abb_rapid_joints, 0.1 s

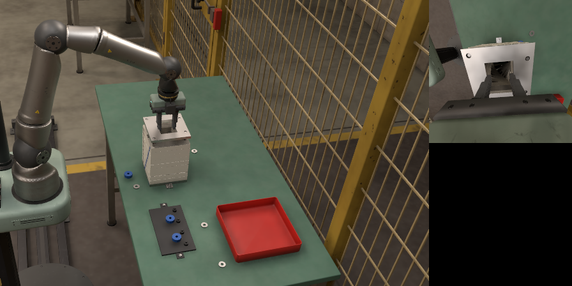R joints -34 11 -36 106 7 65 85, 480 18 211, 0 0 -100, 100 1 0, 40. Torso joints 484. Base. Camera 101 -1395 1281, 29 74 -61, 95 -30 10
MoveAbsJ [-34.0,10.9,-35.7,106.2,6.9,64.9,85.1], vmax, fine, tool0;
g_MoveTo 40.1;
Set_torso [484.5];
Set_base [0.0,0.0,0.0];

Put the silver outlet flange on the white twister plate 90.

MoveAbsJ [-33.4,12.0,-35.4,107.8,7.7,62.5,84.0], vmax, fine, tool0;
g_MoveTo 50.8;
